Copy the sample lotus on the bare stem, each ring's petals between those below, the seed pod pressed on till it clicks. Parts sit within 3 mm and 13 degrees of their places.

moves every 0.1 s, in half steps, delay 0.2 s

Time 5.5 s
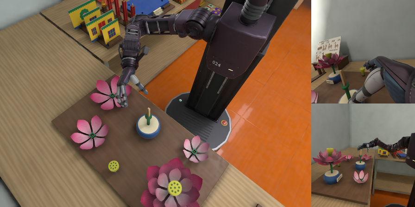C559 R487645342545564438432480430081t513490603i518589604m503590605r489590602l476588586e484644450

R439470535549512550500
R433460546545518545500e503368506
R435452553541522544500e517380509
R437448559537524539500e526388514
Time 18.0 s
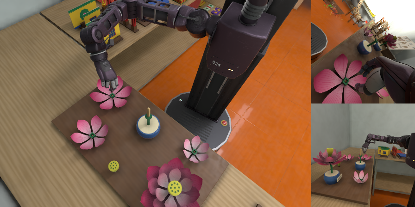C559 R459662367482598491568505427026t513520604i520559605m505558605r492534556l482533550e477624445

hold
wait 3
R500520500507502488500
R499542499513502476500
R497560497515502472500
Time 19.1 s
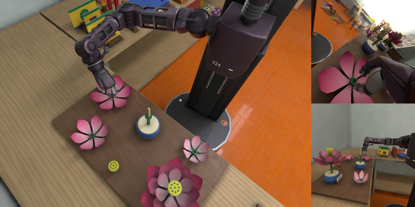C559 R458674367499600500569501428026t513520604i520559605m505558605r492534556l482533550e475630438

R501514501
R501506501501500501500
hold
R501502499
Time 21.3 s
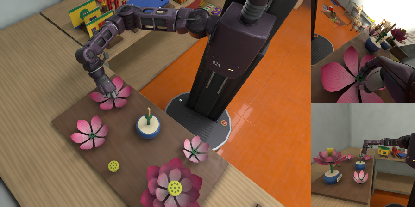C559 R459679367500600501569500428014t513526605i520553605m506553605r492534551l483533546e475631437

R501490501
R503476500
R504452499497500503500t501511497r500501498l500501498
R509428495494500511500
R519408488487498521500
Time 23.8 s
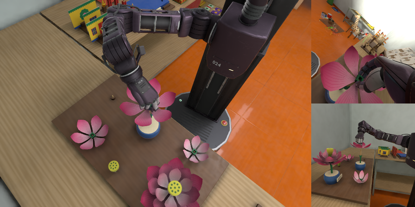C559 R499634329500600500574500433015t513526605i520553605m506553605r491536547l482535542e473611404

hold
hold
hold
R504498502
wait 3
R503504500501498501500
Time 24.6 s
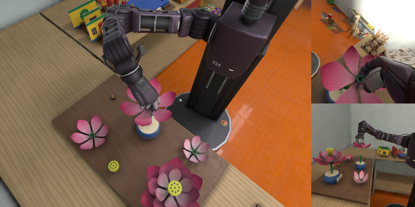C559 R500633329500600500574500433015t513526605i520553605m506553605r491536547l482535542e473611404

R503508500504496504500e501492499
R504510499e501492499
R504508499e501490501
R503510500e500494506
R501512501e500494508
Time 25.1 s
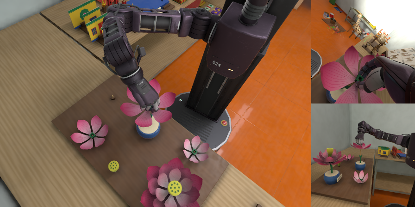C559 R500635329499600502575502434015t513526605i520553605m506553605r491536547l482535542e473610404

R501516501e500494508
R503522500e500498506
R503528500
R503534500
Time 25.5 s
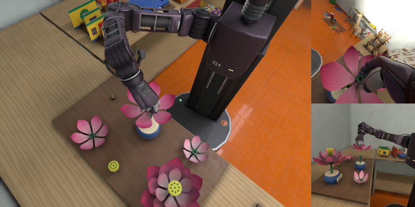C559 R500638329498600502575502434015t513526605i520553605m506553605r491536547l482535542e473608405

R503540500
R503540500
R503534500
R503528500
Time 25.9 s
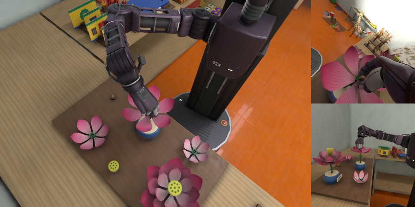C559 R500646329498600502575502434015t513526605i520553605m506553605r491536547l482535542e472611406

R503520500
R501514501t500511496m499495498
hold
hold
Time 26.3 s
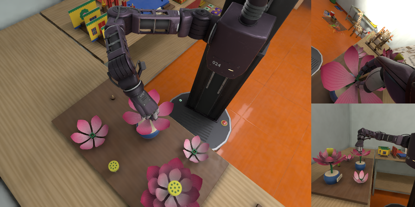C559 R500650329498600502575502434014t513526605i520553605m506553605r491536547l482535542e472613406

R503500500
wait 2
Rt500505498i500498499m500498499
Rt501500500i500500501m500499500
Rt500498500i500502500m500502500
Rt500496500i500505500m500504500
Rm500505500
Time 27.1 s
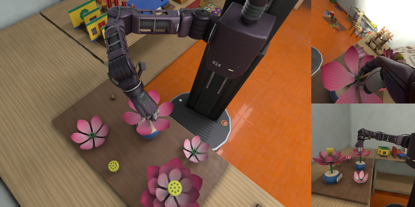C559 R500650329498600502575502434017t513524604i520553606m505553605r491536547l482535542e472613406

Rt500497500
Ri500503500
Rt500498500i500503500
R503496500t500498500
R503490500i500503501
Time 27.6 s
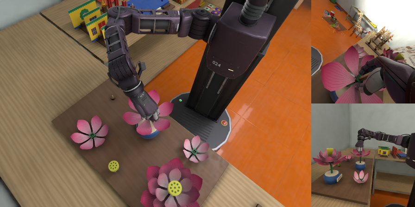C559 R500650329498600502575502434024t513521604i520557605m505558605r491536547l482535542e472613406

R503472500i500501501m500501500
R501452499r500500503l500499501
R490438498499504501500i500499500r500498505l500498504
R470436495493514504500r501497504l500499503e502472511
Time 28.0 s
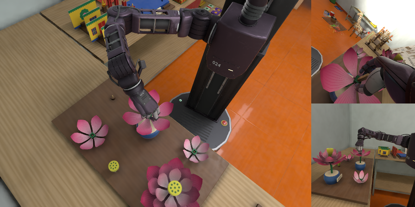C559 R500646329498600502575502434027t513520604i520560606m505559605r491536548l482535543e472612406

R449450493484526509500r500498504l501499505
R435474492474536513500r500500503
R430496492467544515500l501500503
R431508491466548513500r500500502
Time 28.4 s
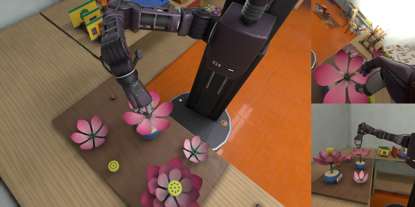C559 R491636327493600493565499424027t513520604i520559606m505559605r491534553l482533548e472608410

R434512491467550509500l500500502
R435514489470552506500
R434514488476556501500
R434518488482558495500
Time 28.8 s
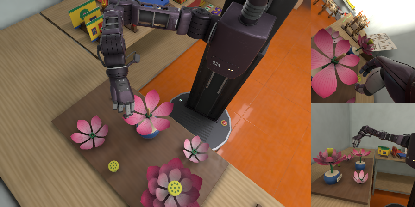C559 R477638325481595477537485408027t513520604i520559606m505559605r491534555l482533550e472612421

R433522487485560490500
R433526487486560488500
R433530487488560487500e499506490
R435534487492558486500
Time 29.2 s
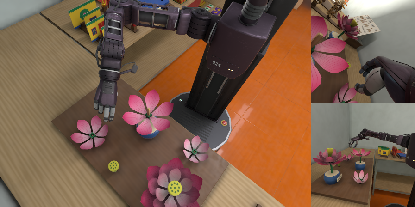C559 R463642323477594475499474404027t513520604i520559606m505559605r491534555l482533550e472615423

R437542485496558484500
R438552487499558482500
R447560487499554482500
R459562492499546484500
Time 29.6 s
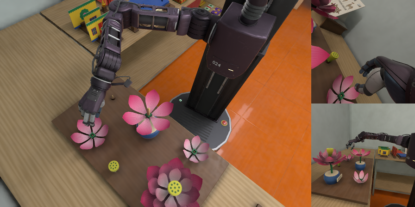C559 R451650321478596480460472413027t513520604i520559606m505559605r491534555l482533550e471616418

R476558495499534490500
R489548497497524494500
R497530500497514497500
R500514500
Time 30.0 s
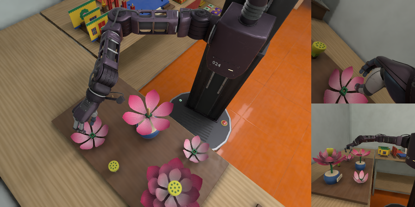C559 R445660320482597483439476424027t513520604i520559606m505559605r491534555l482533550e471619413

hold
hold
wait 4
R503518500510500490500
R501538499522500479500
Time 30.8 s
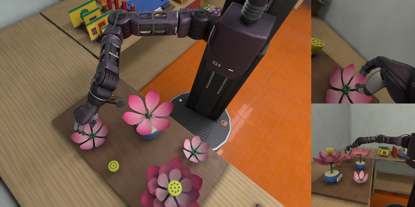C559 R444663320482597483436476427027t513520604i520559606m505559605r491534555l482533550e471621412

R499552499528500474500
R497554497523502475500e504500458
R499550499513502485500
R501540499506500495500
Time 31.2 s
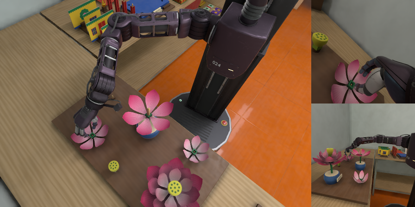C559 R445671320495600496434494425027t513520604i520559606m505559605r491534555l482533550e472622405

R504528502
R501516501
hold
R501504501t500500501
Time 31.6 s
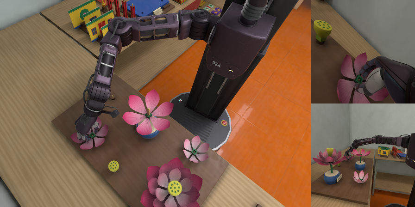C559 R445678320500600500433500425026t513520604i520559605m505559605r491534555l482533550e472623403

hold
hold
hold
Rt500506500i500495500m500495500
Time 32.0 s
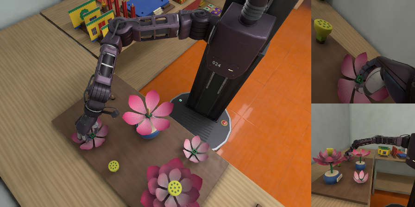C559 R445678320500600500434500425026t513520605i520559605m505559605r491534555l482533550e472623403

hold
Ri500495500m500495500
Rt500505500i500495500m500495500
Rt500500499i500499500m500495500
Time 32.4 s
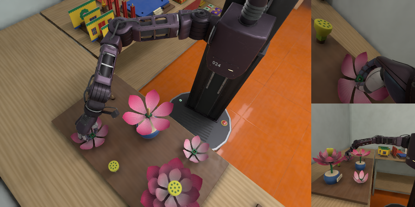C559 R444678320500600500433500425018t513525605i520555605m505555605r491534555l482533550e472623403

Rt500505498i500498499m500498499
Rt501509497i499496499m500497498r500500498l500500498
Rt501513497i499496499m500497498l501500498
Rt501512497r500500497
Rt501511497m500496498l501500498
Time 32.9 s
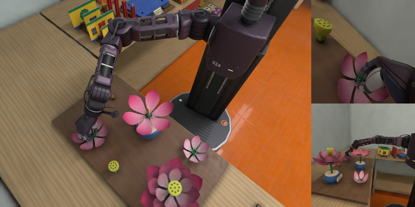C559 R444679320500600500434500425015t513525604i520553605m505553605r491534554l482533549e472623403

Rt501510497i500495498r500500498
Rr500500498l500500498
hold
R503500500r500500498l500500498
R503490500
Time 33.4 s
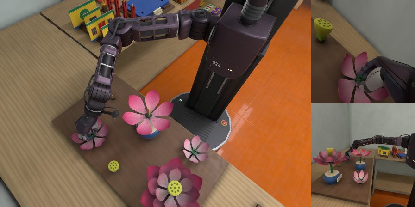C559 R445679320500600500434500425015t513526604i520553605m506553605r492534552l483533547e472623403

R503472500500498500500r500500498l500501498
R504446502496490504500
R511420503490478512500
R520406506484466521500r500501499l500501499
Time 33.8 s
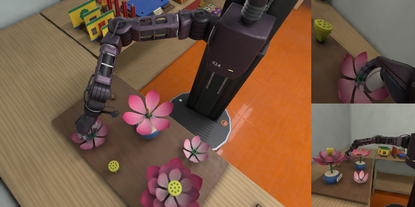C559 R445676320500600500434500425015t513526604i520553605m506553605r492533549l482533545e472622404

R527404508481456529500
R535410508481452532500
R542416510482450533500e500480555
R552422512489446529500r500501499l500501499
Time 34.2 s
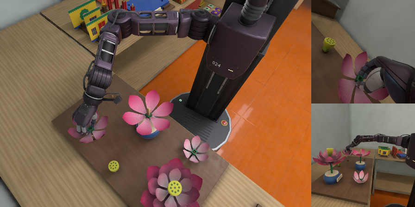C559 R448659320486598488455483413015t513526604i520553605m506553605r492534548l482535544e471618414

R559424513498442524500
R566430512506440519500
R573436511511440514500
R580444512515440510500
